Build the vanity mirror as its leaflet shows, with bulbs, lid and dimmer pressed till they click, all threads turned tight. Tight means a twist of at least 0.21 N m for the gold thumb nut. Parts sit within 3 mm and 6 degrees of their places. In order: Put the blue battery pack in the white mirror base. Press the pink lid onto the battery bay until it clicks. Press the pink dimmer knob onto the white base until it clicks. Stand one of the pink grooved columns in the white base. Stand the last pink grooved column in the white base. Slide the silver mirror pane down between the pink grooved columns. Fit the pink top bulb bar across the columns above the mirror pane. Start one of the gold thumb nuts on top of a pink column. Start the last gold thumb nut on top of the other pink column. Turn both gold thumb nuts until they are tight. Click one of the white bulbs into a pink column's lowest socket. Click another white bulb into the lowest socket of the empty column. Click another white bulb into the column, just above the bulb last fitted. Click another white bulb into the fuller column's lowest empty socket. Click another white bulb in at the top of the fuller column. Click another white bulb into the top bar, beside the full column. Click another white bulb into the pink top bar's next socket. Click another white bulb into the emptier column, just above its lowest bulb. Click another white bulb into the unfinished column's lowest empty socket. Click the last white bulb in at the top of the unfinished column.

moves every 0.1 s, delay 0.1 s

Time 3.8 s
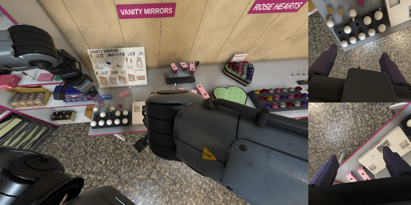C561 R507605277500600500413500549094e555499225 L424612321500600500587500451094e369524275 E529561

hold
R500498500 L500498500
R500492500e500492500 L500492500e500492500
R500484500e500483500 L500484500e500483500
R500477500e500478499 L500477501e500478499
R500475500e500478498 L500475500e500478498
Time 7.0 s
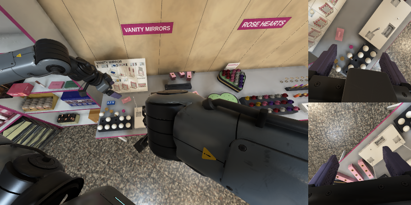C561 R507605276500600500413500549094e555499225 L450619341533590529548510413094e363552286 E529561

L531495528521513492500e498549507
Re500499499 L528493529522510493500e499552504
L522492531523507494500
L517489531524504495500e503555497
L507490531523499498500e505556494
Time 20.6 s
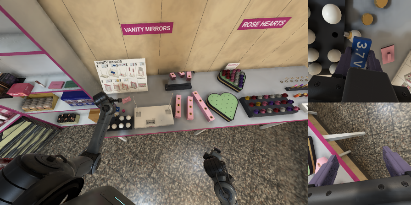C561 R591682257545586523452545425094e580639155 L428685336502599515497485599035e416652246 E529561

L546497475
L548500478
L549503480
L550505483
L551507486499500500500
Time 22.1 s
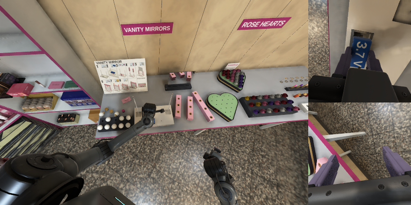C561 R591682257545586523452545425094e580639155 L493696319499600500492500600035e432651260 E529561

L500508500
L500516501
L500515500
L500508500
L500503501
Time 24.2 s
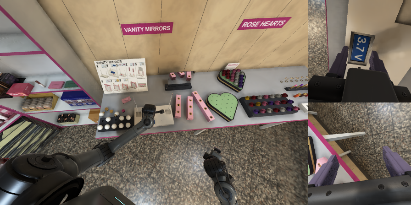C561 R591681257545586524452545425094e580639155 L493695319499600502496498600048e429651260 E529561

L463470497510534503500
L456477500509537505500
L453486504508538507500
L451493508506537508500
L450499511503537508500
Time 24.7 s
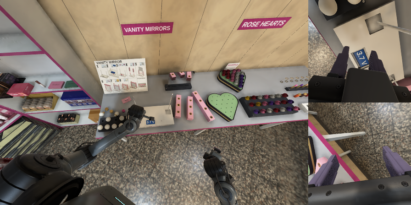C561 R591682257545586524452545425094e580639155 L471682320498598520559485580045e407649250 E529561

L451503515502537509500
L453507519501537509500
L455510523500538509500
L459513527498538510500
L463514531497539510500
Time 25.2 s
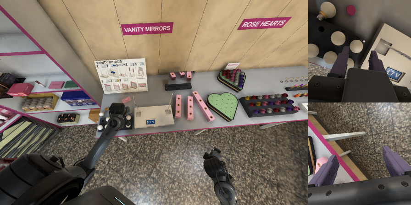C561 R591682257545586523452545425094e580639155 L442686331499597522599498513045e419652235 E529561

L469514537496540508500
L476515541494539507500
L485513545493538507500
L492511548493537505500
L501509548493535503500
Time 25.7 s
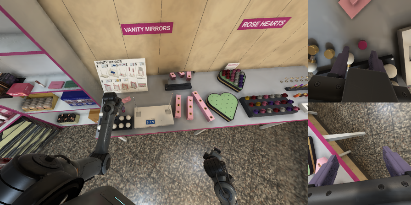C561 R591682257545586524452545425094e580639155 L431693351499599513585508449045e431651258 E529561

L508506547493531502500
L512504544493527502500
L513502538494521501500
L509501522497512500500
L503500506499504500500
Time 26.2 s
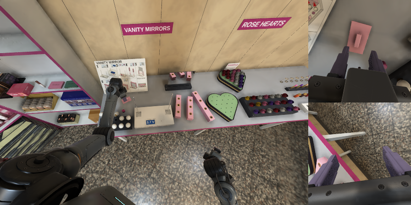C561 R591681257545586524452546425094e580639155 L436696375500600500548500413045e433641284 E529561

L500501498
hold
L501502500500499500489
L501511499
L501521499500500499500
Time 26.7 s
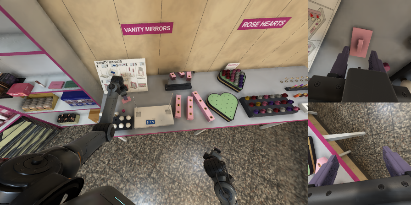C561 R591682257545586524452545425094e580639155 L436697375500600500548500413045e433641284 E529561

L500525499
L500522500
L500514500
L500506501
L500502500
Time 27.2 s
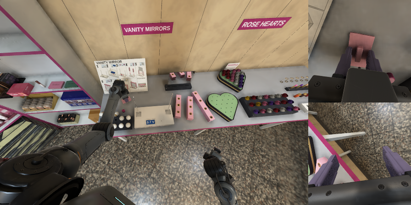C561 R591682257545586524452545425094e580639155 L436707374500600500548500412034e432640285 E529561

hold
hold
L500501500500500500466
hold
hold
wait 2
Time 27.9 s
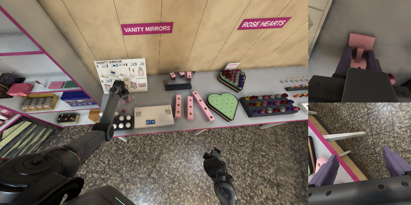C561 R591682257545586524452545425094e580639155 L436707374500600500548500412029e432640285 E529561

hold
hold
hold
L500499499
L500491499
L501482497501501500500
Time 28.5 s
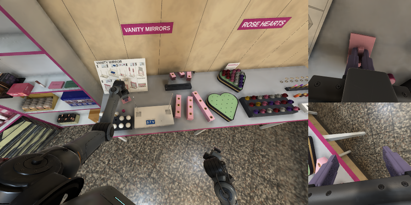C561 R591682257545586523452545425094e580639155 L436705374500600500548500412011e432640284 E529561

L504478485506502501500
L507478468510504502500
L509479456512505502500
L510477455513505502500
L512477457513505503500
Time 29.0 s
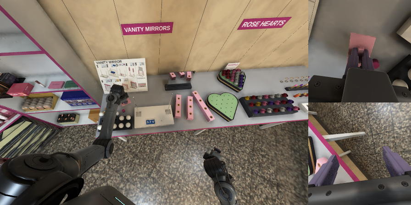C561 R591682257545586523452545425094e580639155 L439693358498598519542518411011e431651258 E529561

L513479456513506503500
L516481455512506503500
L520483456511506503500
L525487458508507503500
L531492459505508503500
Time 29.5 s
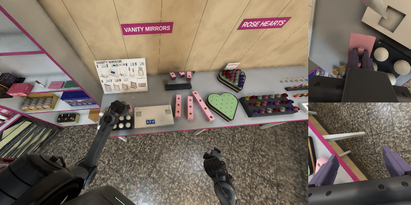C561 R591682257545586523452545425094e580639155 L449683334495592539530539413011e409650235 E529561

L539499463500508503500
L544506469494508502500
L549512479489507501500
L551517486485507500500
L549517494483506500500
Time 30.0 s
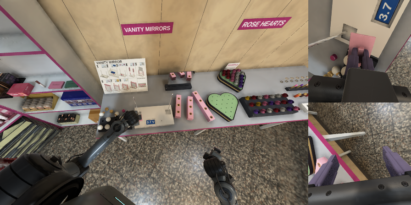C561 R591682257545586523452545425094e580639155 L473687319497596528516528405011e412651241 E529561

L546516499483505499500
L541514503484504498500
L535512503485503498500
L522507502491502499500
L507502501497501500500
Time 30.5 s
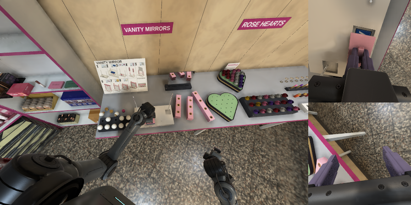C561 R591681257545586524452546425094e580639155 L494694319500600501509501400011e441653246 E529561

hold
hold
L500509499
L499518499
L498516499
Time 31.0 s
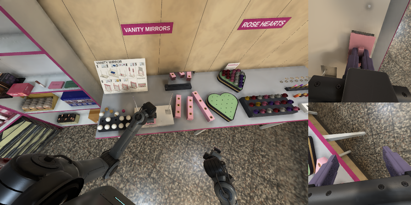C561 R591681257545586524452545425094e580639155 L493698319500600500509500400011e440653246 E529561

L499508500
hold
L500501500
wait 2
L499505500
L499511500
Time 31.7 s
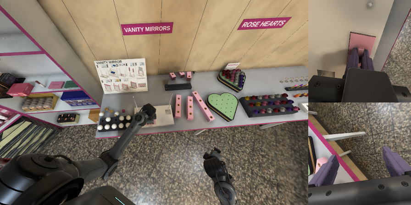C561 R591682257545586524452545425094e580639155 L493701319500600500509500400011e440653246 E529561

L499512499
L499516499
L499516499
L499515499
L499510499
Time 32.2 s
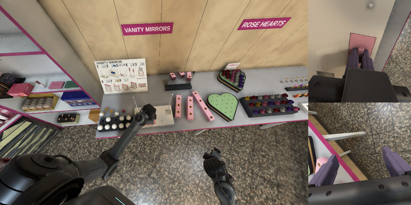C561 R591682257545586524452545425094e581639155 L493702319500600500509500400011e440653246 E529561

L499505499
L499501499
L499497499
L499496499
hold
hold
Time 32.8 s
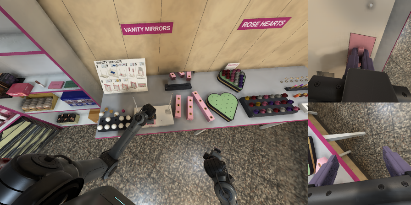C561 R591681257545586524452545425094e580639155 L493701319500600500509500400011e440653246 E529561

L499496499500500500513
hold
hold
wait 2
L500500500
hold
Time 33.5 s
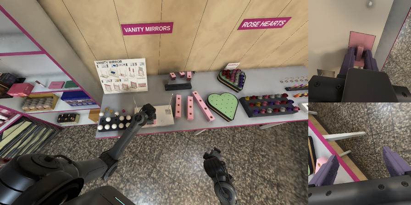C561 R591682257545586524452545425094e580639155 L493700319500600500509500400024e440653246 E529561

hold
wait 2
L500494500
L500484500
L489481500503494500532
L468487500507483499500
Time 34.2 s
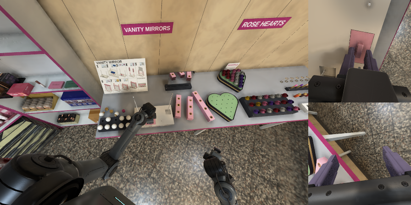C561 R591681257545586524452546425094e580639155 L491695319500600502512502401024e439653245 E529561

L451492499510473497500
L446491502511466495500
L451489508511461493500
L457488513509457491500e470496486
L462489518506455490500e485498494
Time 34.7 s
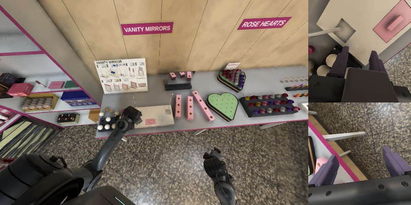C561 R591681257545586524452545425094e580639155 L465689322503597522572513432056e419652233 E529561

L468492523502454489500
L472497527498453489500
L473502529495453491500
L471508530492455493500
L466514529488457494500
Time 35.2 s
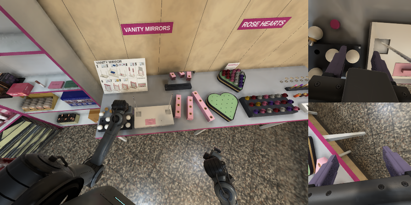C561 R591681257545586524452545425094e580639155 L448689336501598519599496514056e424653242 E529561

L464518526487462496500
L465519521488470499500
L473515513490480500500
L487507506
L498501501499498500500
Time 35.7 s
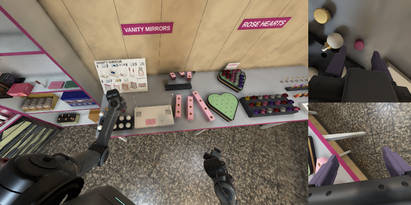C561 R591681257545586524452546425094e580639155 L433697346500600500581500559056e427651258 E529561

L501500499
hold
L500506500501501500488
L501517500
L501524499
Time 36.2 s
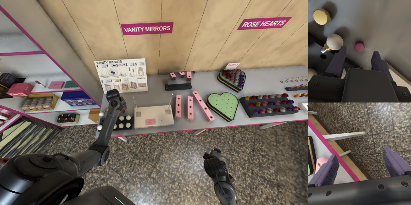C561 R591681257545586523452545425094e580639155 L433701346500600500581500559052e428651258 E529561

L501523500
L500517500
L500510500
L500504500500500501500
L500501500
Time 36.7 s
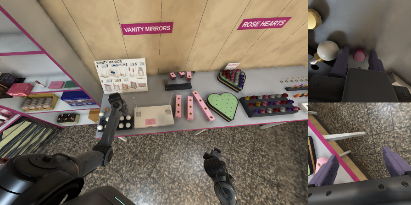C561 R591681257545586523452545425094e580639155 L434708346500600500581500559044e431651257 E529561

hold
hold
L500500500500500500460
L500500500500500500460
L500500500500500500460
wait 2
L500500500500500500465
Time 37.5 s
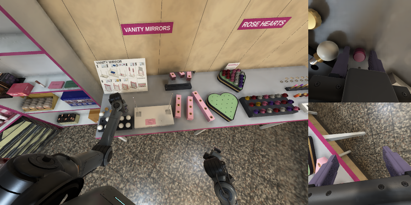C561 R591681257545586524452545425094e580639155 L433708346499600500581500559028e431651257 E529561

hold
hold
L500495500
L500485500
L503475496503499499500
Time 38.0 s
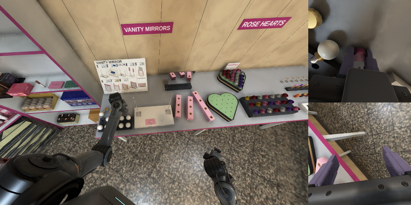C561 R591681257545586523452545425094e580639155 L433705346499600500581500559025e430651257 E529561

L508467489508497498500
L515467481511496498500
L522471477510496498500
L528477474507497499500
L532485472504498499500
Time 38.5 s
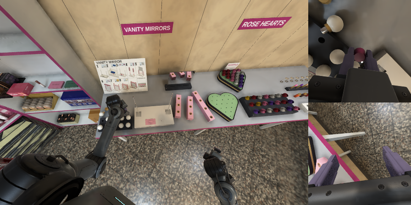C561 R591681257545586523452545425094e580639155 L445688334501598518577488563025e422653243 E529561

L535493470501500499500
L537499469497501500500
L536502468494503501500
L534504467492504501500
L533505467491504501500
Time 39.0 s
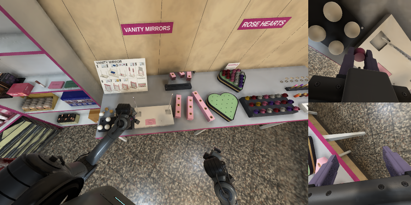C561 R591681257545586524452545425094e580639155 L462688318501599511579493561025e413651242 E529561

L530505468490504501500
L521503477492503501500
L510501490
hold
L499500500
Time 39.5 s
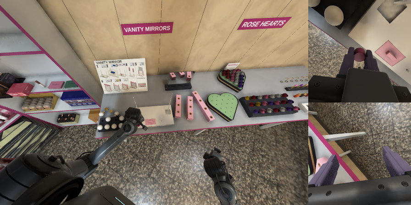C561 R591681257545586524452545425094e580639155 L471689309500600501582500558025e414651244 E529561

hold
B501497500
B504489500
B508477500
B513465500
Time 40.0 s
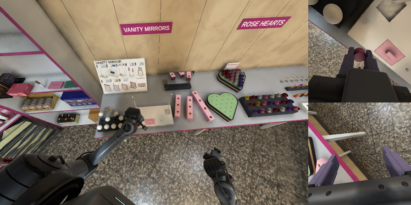C561 R591682257545586524452545425094e581639155 L471689309500600501582500558025e415651244 E529561

B516456500
B519449500
B521444500
B521442500
B521442499
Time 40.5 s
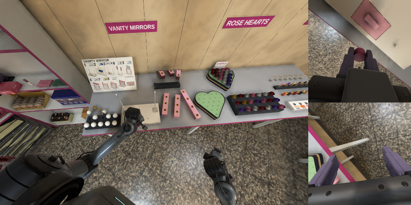C561 R591681257545586524452546425094e580639155 L471689309500600501581500558025e414651244 E529561

B520445499
B518451500
B515459500
B511469500
B507480500
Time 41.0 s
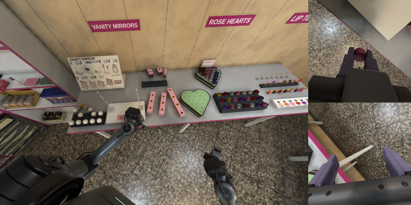C561 R592681257545586524452545425094e579639155 L472689308500600501581500558025e413651244 E529561

hold
hold
hold
hold
hold
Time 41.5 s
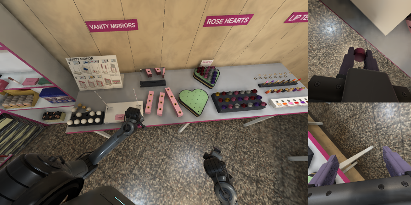C561 R591681257545586524452545425094e580639155 L471689309500600501581500558025e414651244 E529561

hold
hold
hold
hold
L496504512506499501500
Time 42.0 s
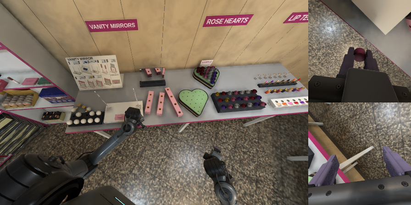C561 R591681257545586523452545425094e580639155 L471689309500600502581499558025e414651244 E529561

L491508525513497502500
L486509535515497502500
L482508539512498502500
L476502536502500501500
L470496528491502499500
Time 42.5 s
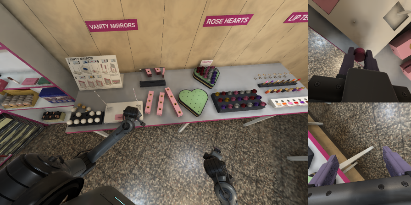C561 R591681257545586523452545425094e580639155 L462693326496598518580492560025e414651246 E529561

L471494518486503497500
L476494510486503497500
L486496504491502499500
hold
hold
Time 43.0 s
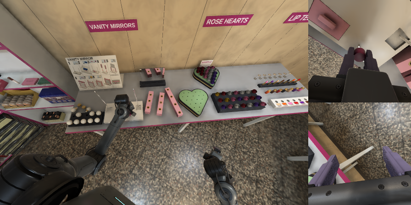C561 R591681257545586524452545425094e580639155 L452690332500600500582500557025e423652250 E529561

L500500499
L500501500
L500506499
L500512498
L500516497501500500500
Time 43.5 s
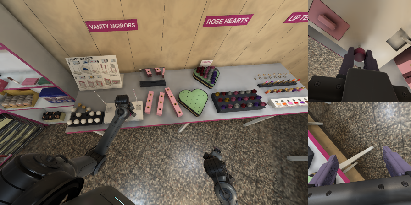C561 R591681257545586523452545425094e580639155 L452694331500600500582500557025e424652249 E529561

L500516498
L500514499
L500511500
L500507500
hold
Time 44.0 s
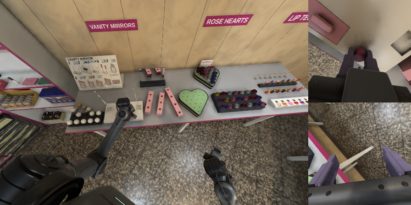C561 R591682257545586524452545425094e580639155 L452698331500600501582499557025e426653247 E529561

hold
L500502499
L500498499
L500497499
hold
hold
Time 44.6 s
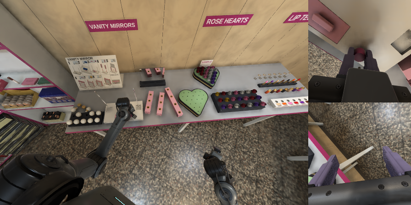C561 R591681257545586524452545425094e580639155 L452697330500600501582500557025e425653247 E529561

hold
L500499501
L500500502499500500500
L501504501
L501508500
L500507499
hold
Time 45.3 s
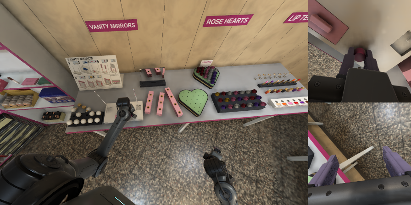C561 R591681257545586524452545425094e580639155 L452699331500600500582500557025e426653247 E529561

hold
hold
L501501498500500500510
hold
hold
hold
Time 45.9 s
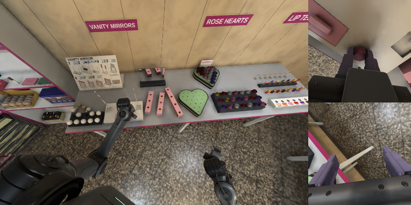C561 R591681257545586523452545425094e580639155 L453700331500600500582500557035e426653247 E529561

L500500500
hold
L500494501
L500483500
L500482500500500500465
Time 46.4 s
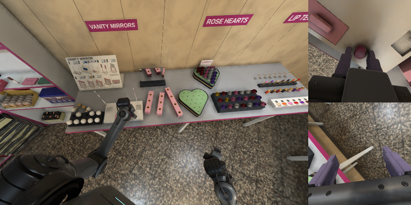C561 R591681257545586523452545425094e580639155 L453696331500600500582500557035e425653247 E529561

L499491500
hold
hold
hold
hold
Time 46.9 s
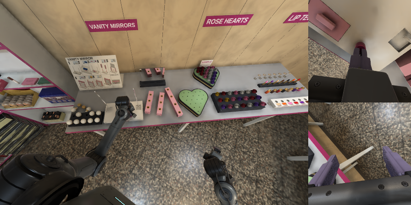C561 R591681257545586524452545425094e580639155 L452694331500600500582500557000e424652248 E529561

L500502500
L500506500
L500508500
L500509500
L500509500
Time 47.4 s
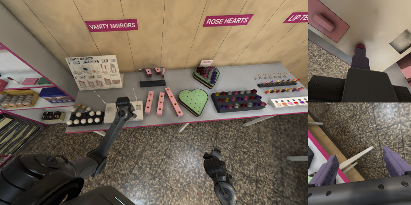C561 R591681257545586523452545425094e580639155 L453697331500600500582500557000e425653247 E529561

L500510500
L500512500
L500513500
L500514500
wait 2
L500497500
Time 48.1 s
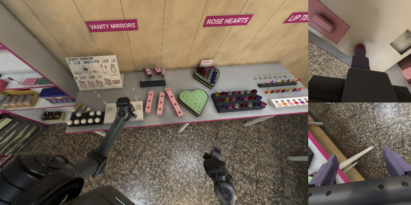C561 R591682257545586524452545425094e580639155 L453697331500600500582500557000e425653247 E529561

L503482501500500500540
L520474504502504500540
L538478509504509501540
L546484514504512502540
L545486519504512502540
